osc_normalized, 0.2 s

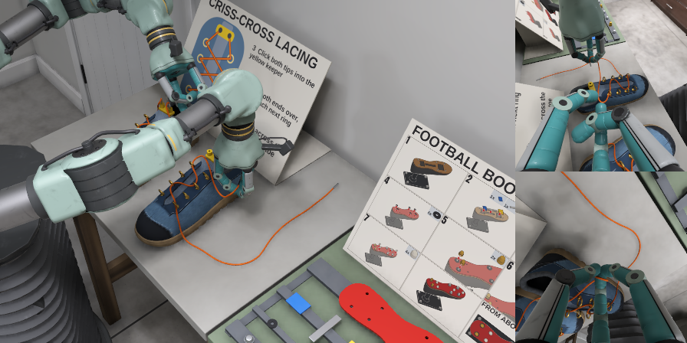R 619 -16 112, 0 -1 -100, -67 -74 0, 0, tips 0 -9 147, 5 4 145, -7 3 146. L 533 127 195, 26 -72 -64, -73 -58 36, 21, tips 0 -28 101, 12 -7 147, -12 -7 146. Base. Camera 543 -878 1000, 9 71 -70, 99 -13 0

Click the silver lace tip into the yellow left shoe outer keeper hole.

[-0.018, 0.024, 0.131, 0.000, 0.000, 0.000, 1.00, 0.000, 0.000, 0.000, 0.000, 0.000, 0.000, 0.000, 0.000, 0.000, -0.002, -0.005, 0.033, -0.191, 0.108, 0.103, 0.71, 0.000, 0.000, 0.000, 0.000, 0.000, 0.000, 0.000, 0.000, 0.000, 0.000, 0.000, 0.000]
